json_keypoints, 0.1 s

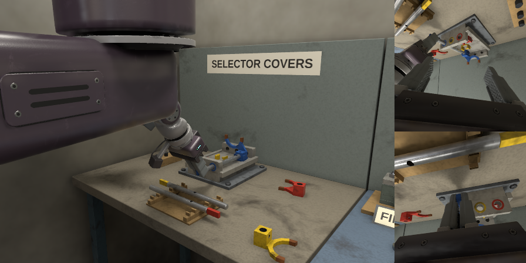R 508 -30 58, 56 -13 -82, 24 97 0, 7. L 506 125 189, 46 -60 -66, 85 51 13, 94. Camera -175 -393 345, 86 47 -22, 48 -88 -1
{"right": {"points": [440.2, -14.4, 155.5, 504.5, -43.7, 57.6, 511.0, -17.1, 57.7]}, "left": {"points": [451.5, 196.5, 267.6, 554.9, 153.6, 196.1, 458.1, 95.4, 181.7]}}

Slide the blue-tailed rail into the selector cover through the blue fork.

{"right": {"points": [446.2, -13.8, 155.7, 512.7, -39.1, 58.6, 517.4, -19.4, 58.7]}, "left": {"points": [451.9, 196.5, 267.4, 555.3, 153.7, 195.8, 458.4, 95.4, 181.5]}}
